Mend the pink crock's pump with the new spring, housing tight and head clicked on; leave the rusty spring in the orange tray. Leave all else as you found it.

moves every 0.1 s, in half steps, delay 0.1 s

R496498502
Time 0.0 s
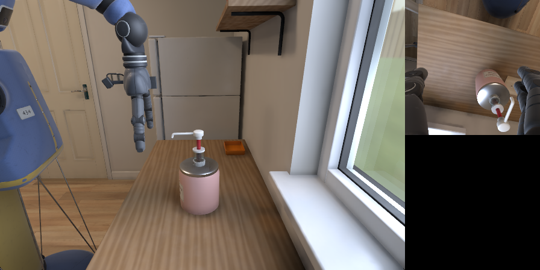C521 R459554398501600500482500598152t500408677i515590678m485590678e390445314

hold
R497496499
R496496497 B500501501
R496496496 B501502501
R494498496 B501502501
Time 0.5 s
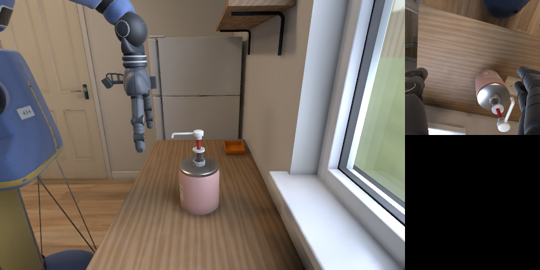C521 R459554398500600500481500598152t500408677i515590678m485590678e390445314

R495498494 B501502501
R493498490500502500500 B502503502
R492496488 B502504503
R493496490 B502504503
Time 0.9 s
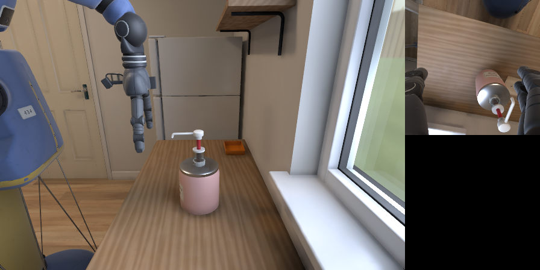C521 R459554398500600500482500598152t500408677i515590678m485590678e390446314

R492496488 B502504503
R492498484500502500500 B502505503
R491498482 B502505503
R490496480 B503506504
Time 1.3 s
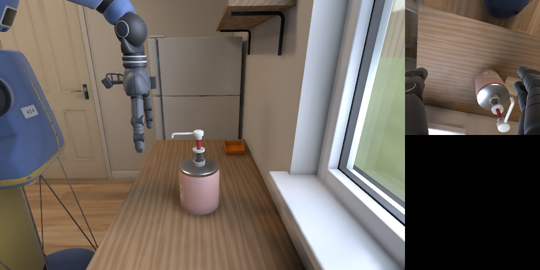C521 R459554398500600501482500598152t500408677i515590678m485590678e389447314

R490496480499502498500 B503506504
R490498480 B503507504
R489498477498502501500 B504507505
R488496475498502501500 B504508505
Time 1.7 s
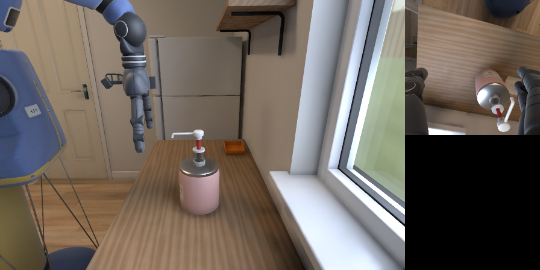C521 R459554398501600500482500598152t500408677i515590678m485590678e389449315

R489498474 B504508505
R488498470500502500500 B504508505
R488496470 B504508506
R487496469500504500500e483526470 B504509506
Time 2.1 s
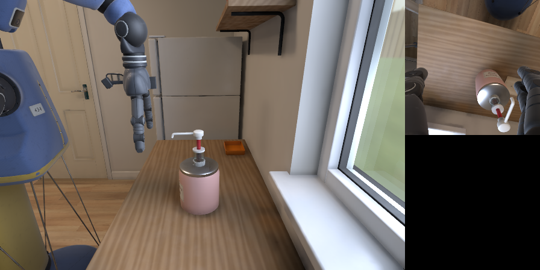C521 R459554397501600501481500598152t500408677i515590678m485590678e388452315

R485498469e483526470 B504510506
R484498468e481524471 B505510506
R485496465497502499500e479524470 B505510507
R486496462497504499500 B505510507
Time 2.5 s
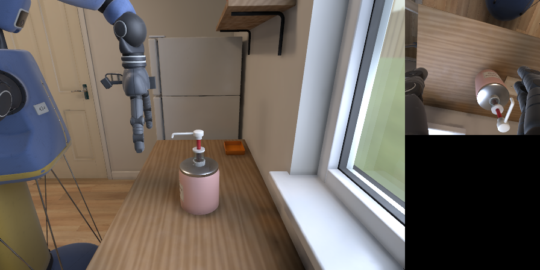C521 R459554397501600500482500598152t500408677i515590678m485590678e387456315

R484498463 B505511507
R483496461500502500500 B505511507
R484496463500504500500 B506512508
R482498460498504501500e473522473 B506512508
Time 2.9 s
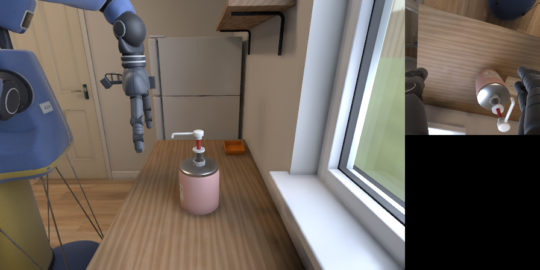C521 R459554397501600501482500598152t500408677i515590678m485590678e386462315

R483498461e469510477 B506512508
R482496460498504501500e463504480 B506512508
R481496458e461504479 B506512508
R482498455498504501500e459504480 B506512508
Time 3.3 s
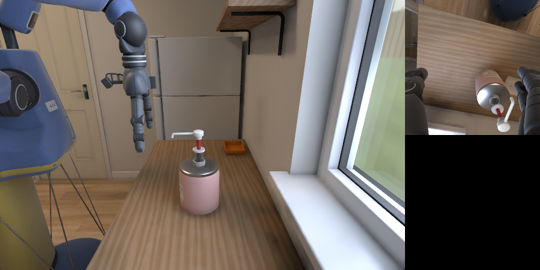C521 R459554397501600500482500598152t500408677i515590678m485590678e384463319

R482498455e459504480 B506513508
R482498455500504500500e455504482 B506513509
R481496456e455504482 B506513509
R480496454497504499500e456502484 B506514509
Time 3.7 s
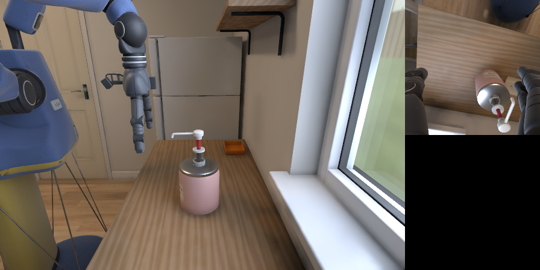C521 R459554397500600501482499598152t500408677i515590678m485590678e379463323

R482496453497504499500e459502485 B506514508
R482496453e457502485 B507514509
R482496453500504500500e457502485 B507513509
R482498453e455502486 B506514509
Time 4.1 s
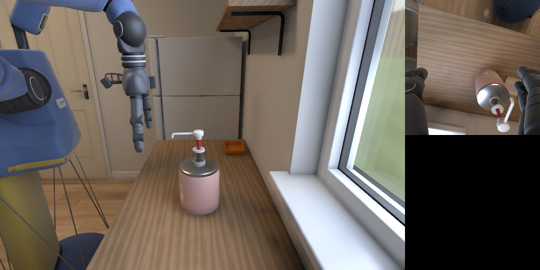C521 R459554397501600501482500598152t500408677i515590678m485590678e375463328

R481496452498504501500e456500488 B506514509
R479496452497504499500e459502489 B507514509
R482496453497504499500e459502489 B507513509
R483498452498504501500e459502489 B507514509
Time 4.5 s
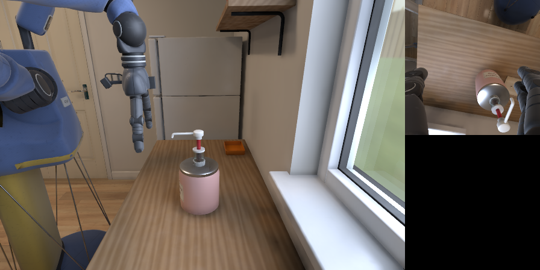C521 R458554397501600500482500598152t500408677i515590678m485590678e370463333

R481496452500504500500e457502490 B506514509
R479496452500504500500e457502490 B506514509
R479496452497504499500e460502491 B507514509
R481496452497504499500e463502494 B507514509
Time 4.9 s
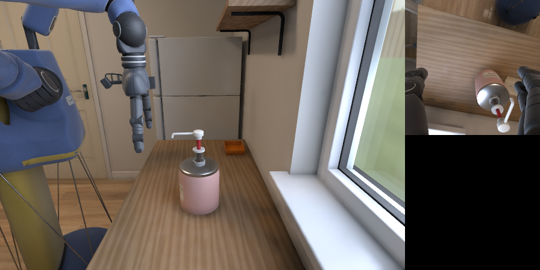C521 R458554397501600501482500598152t500408677i515590678m485590678e366463340

R482496455e463502494 B506513509
R482498453498504501500e463500494 B506513509
R481496452 B507514509
R482496453500504500500 B507514509
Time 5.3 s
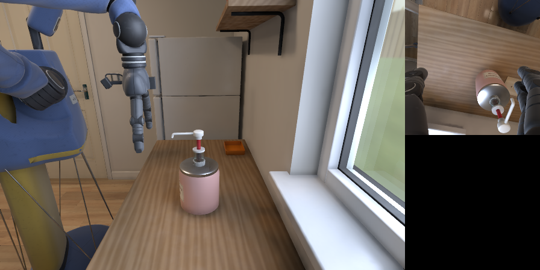C521 R458554397500600500482500598152t500408677i515590678m485590678e362463346

R482496455 B506513508
R482496455497504499500 B506513508
R480496454497504499500 B506513509
R481498458 B506512508
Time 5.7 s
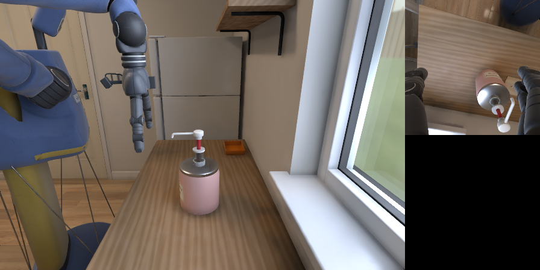C521 R458554397501600500482500598152t500408677i515590678m485590678e359463353

R483496457500504500500 B506512508
R483496457 B506512508
R482498460500504500500 B506512508
R483498461 B506512508
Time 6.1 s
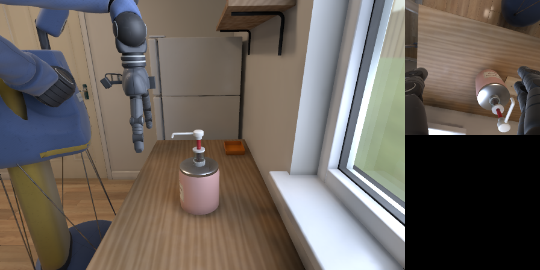C521 R458554397501600501482499598152t500408677i515590678m485590678e356462359

R485496461498502501500 B505512507
R486496462498504501500 B505511507
R484496463 B505510507
R485498465499502498500 B505510507
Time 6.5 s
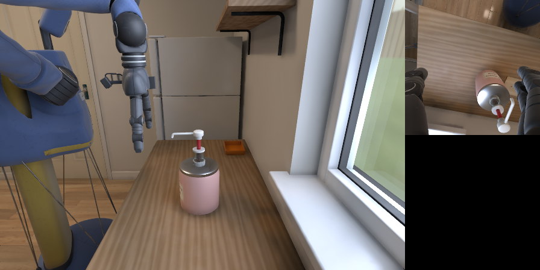C521 R458554397500600500482500598152t500408677i515590678m485590678e354462365

R485498465499502498500 B505510507
R486496467 B505510507
R487496469498502501500 B504510506
R488496470498504501500 B504509505
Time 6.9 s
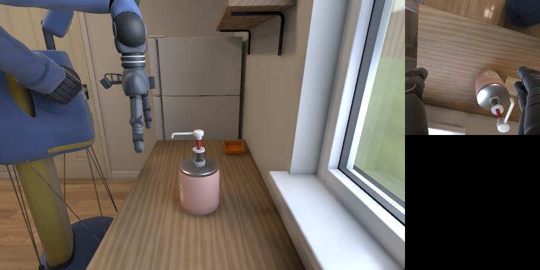C521 R458554397501600500481500598152t500408677i515590678m485590678e352461371

R488496470 B504509505
R489498472500502500500 B504508506
R489498474500502500500 B504508506
R490498476 B504507505
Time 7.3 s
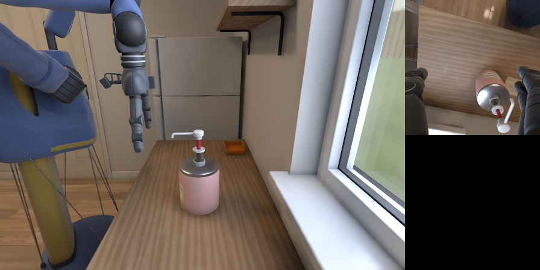C521 R458554397500600500482500598152t500408677i515590678m485590678e351461376

R491496478500502500500 B503507504
R489496478 B503507504
R489496478497502499500 B503506504
R491496482497502499500 B503506504
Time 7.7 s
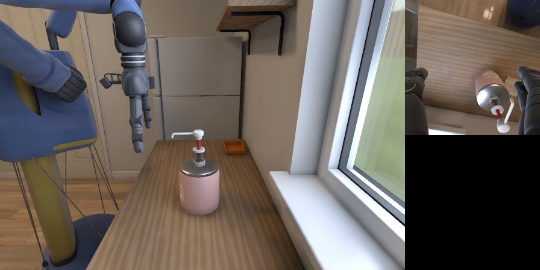C521 R458554397501600500482500598152t500408677i515590678m485590678e350461380

R495498485 B503505504
R495498485500502500500 B502505503
R494498487 B502504502
R492498488 B502504502
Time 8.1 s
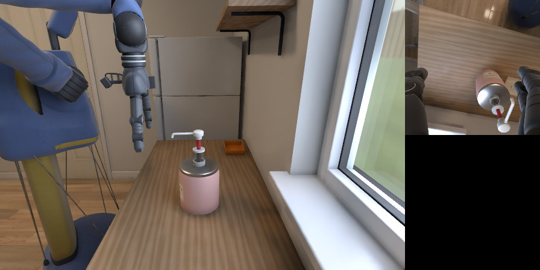C521 R458554397501600500482500598152t500408677i515590678m485590678e349460383

R495496489 B502503502
R496496493 B501503502
R497496495500502500500 B501503502
R496498496
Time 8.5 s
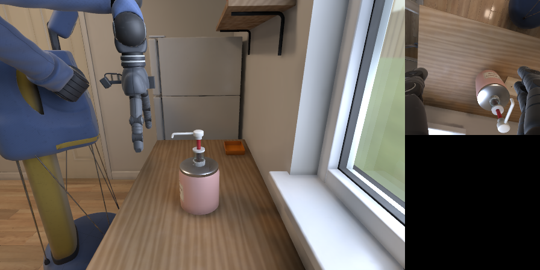C521 R458554397501600500482500598152t500408677i515590678m485590678e349460384

R496498497 B501501501
R496498497
hold
hold
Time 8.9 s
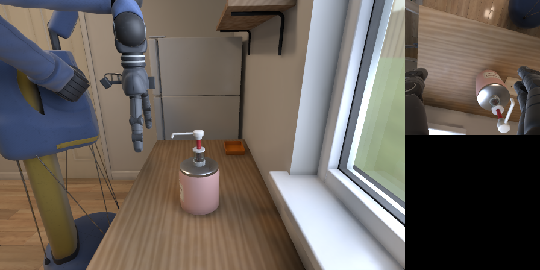C521 R458554397501600500482500598152t500408677i515590678m485590678e349460385

hold
R511496513500514500500t500506500i500494500m500494500e518486509
R525494523500528500500t500512500i500488500m500488500e533466522
R542494540500536500500t500511500i500489500m500489500e551448535
R555492549500536500500t500509499i500490499m500490499e563442542
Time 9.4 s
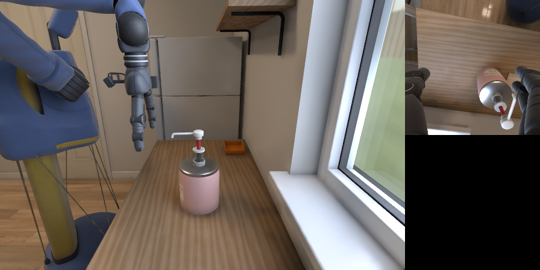C521 R461554400500600500495500600141t500417677i515581679m485581679e354453389

R563492556500534500500t500507499i500490499m500490499e571452541
R566492557499530498500t500506500i500489500m500489500e573482522
R567492559501530497500t500506500i500488500m500488500e577508507
R569492559502534499500t500507500i500488500m500488500
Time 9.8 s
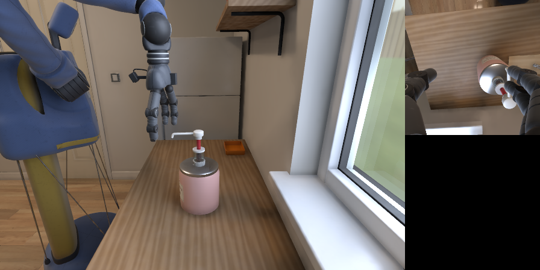C521 R475552411500600499519501598119t500426677i515568678m485568678e369447396

R573490562502536499500t500508500i500488500m500488500
R574490564499534498500t500508500i500489500m500489500
R564494558499534498500t500508500i500495500m500495500e575496526
R553500550500534500500t500509500i500495500m500495500e561472543
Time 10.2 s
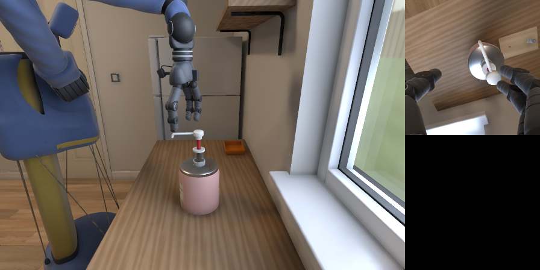C521 R491551424500600499544501590095t500436677i515554678m485554678e387447400

R534508532502530499500t500510500e541472538
R515516517501522497500t500499500i500498500m500498500e522490518
R502514504501514497500t500508500i500490500m500490500e510504502
Rt500504500i500499500m500499500
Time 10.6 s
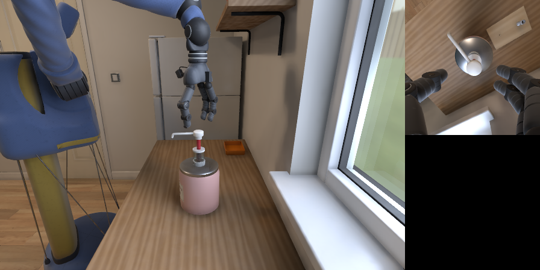C521 R498554430499600499561501579086t500443677i515551678m485551678e392443406

Rt500512499i500493499m500493499
Rt500501500i500504500m500504500
hold
hold
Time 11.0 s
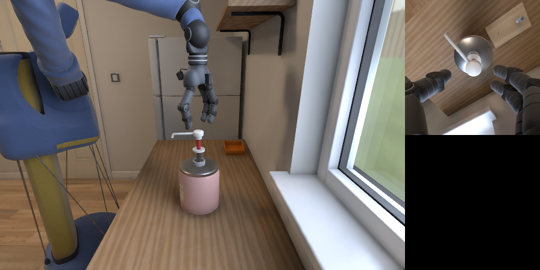C521 R498554430500600500562500579074t500451677i515547678m485547678e392443406

hold
R494494501
hold
hold
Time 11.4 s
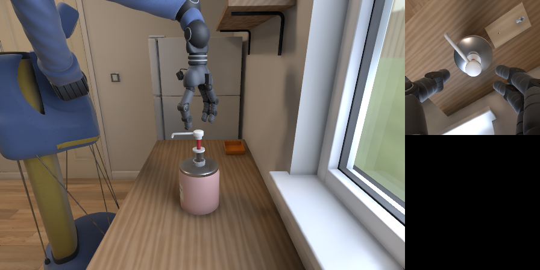C521 R497554430500600500562500579079t500449677i515550678m485550678e391443406

hold
R498514505t500503500i500497500m500497500
R499534507t500505500i500495500m500495500
R498556505
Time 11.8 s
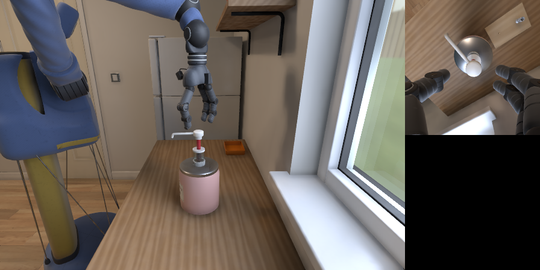C521 R497556431500600500562500579076t500450677i515549678m485549678e393445404

R498570501t500505500i500495500m500495500
R496576500t500505500i500495500m500495500
R496578500t500505500i500495500m500495500
R496570502t500505500i500495500m500495500e524538481
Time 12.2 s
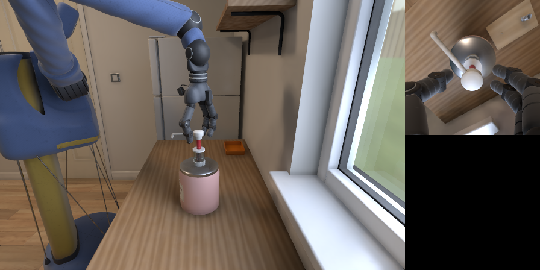C521 R498572431500600500562500579064t500456677i515543678m485543678e397454399

R496560502t500505500i500495500m500495500
R496542502t500505500i500495500m500495500
R496526502t500505500i500495500m500495500
Rt500506500i500495500m500495500
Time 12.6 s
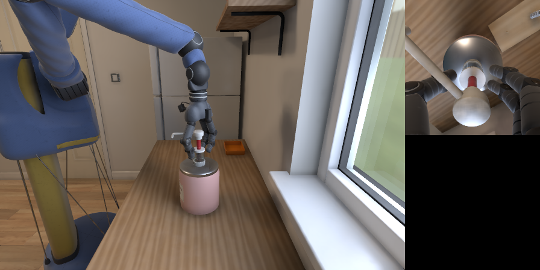C521 R498584431500600500562500579053t500462677i515537678m485537678e400458397

R496500502t500506500i500495500m500495500
Rt500506500i500495500m500495500
Rt500506500i500495500m500495500
Rt500501500i500495500m500495500
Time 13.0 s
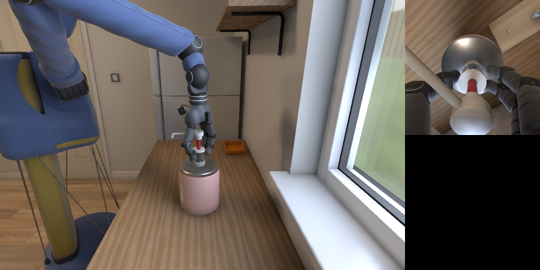C521 R498585431500600500562500579040t500468677i515531678m485531678e400458397

Ri500495500m500495500
Ri500495500m500495500
Ri500495500m500495500
Ri500495500m500500499
Rt500507498i500496499m500495499
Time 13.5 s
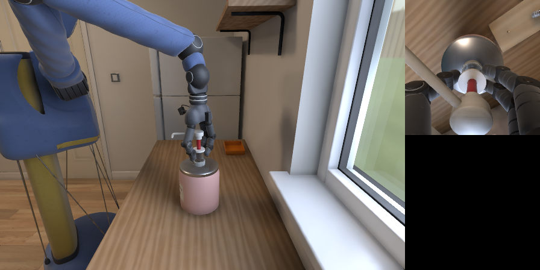C521 R498585431500600500562500579034t500469677i515524678m485526678e400458397

Rt500521493i500487495m500486495
Rt500526490i500482493m500480493
R496496500500496500500
R496498502500472500500
R496498502500446500500
R496498502500422500500t500527490i500479492m500479493
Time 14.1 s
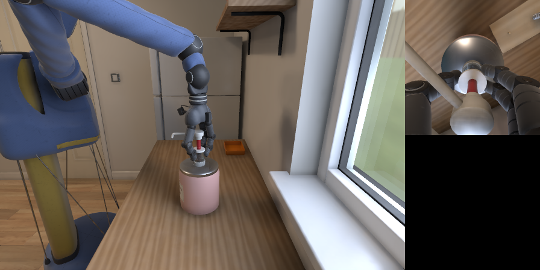C521 R498585431500600500551500586031t500471676i515524678m485524677e400457398

R496500500500406500500t500532487i500476490m500476491e508472525
R496500500500398500500t500533486i500475490m500475491
R496498500500396500500
R496498500502394499500
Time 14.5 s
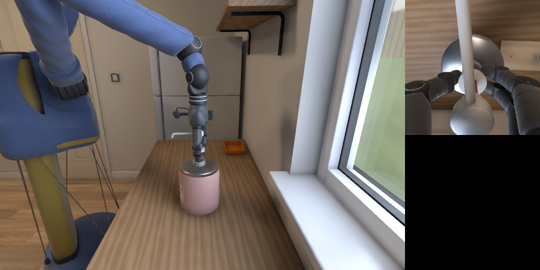C521 R498585431500600500486500599030t500471676i515523678m485524677e401450404

R496498500502394499500e510468533
R496498500500394500500
R496498500500396500500
R496498500500394500500
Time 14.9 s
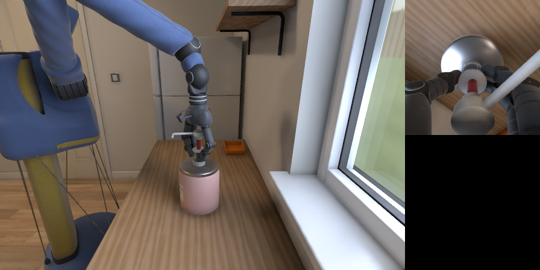C521 R498585431500600500421500562030t500471676i515523678m485524677e402442412

R495496498500394500500
R495496498500394500500e518470540
R495496498502396499500
R495496498503396501500
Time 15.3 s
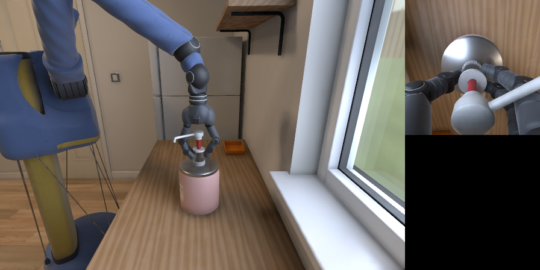C521 R498585431500600500401500489030t500471676i515523678m485524678e404435420

R495496498500396500500e523474547
R495496498500394500500
R495496498500394500500
R496496497500394500500
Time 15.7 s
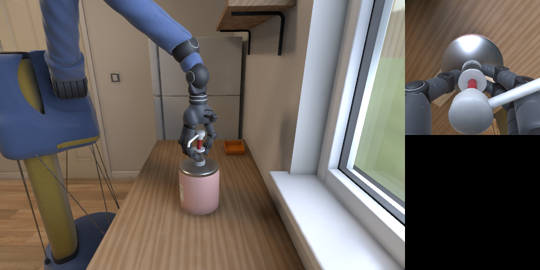C521 R498585431500600500435500424030t500471676i515523678m485524678e407428431

R496496497500396500500
R496496497500396500500
R496496497500396500500e528484553
R496496497500396500500
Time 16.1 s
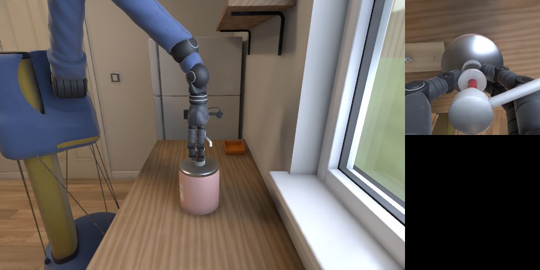C521 R498585431500600500506500400030t500471676i515523678m485524678e411423442

R496496497500410500500e513504509
R496496497500426500500e496520460
R496496496502456499500
Re504514480
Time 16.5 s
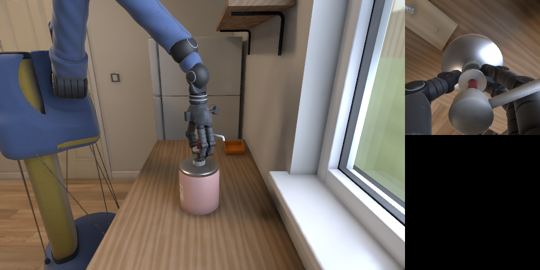C521 R498584431500600500562500422030t500471676i515523678m485524678e410424440

R496496497498498501500
hold
hold
Rt500527490i500479493m500480493e502514481
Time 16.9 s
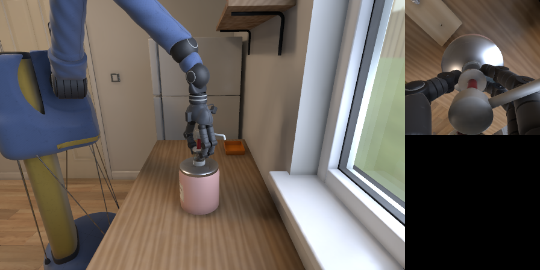C521 R498584431500600500565500424030t500471676i515523678m485524678e410424440

R495494498t500511497i500492498m500492498e497516472
Rt500499500i500501500m500501500
R495496498500506500500t500498500i500502500m500502500
R496494500500528500500t500497500i500503500m500503500e498522465
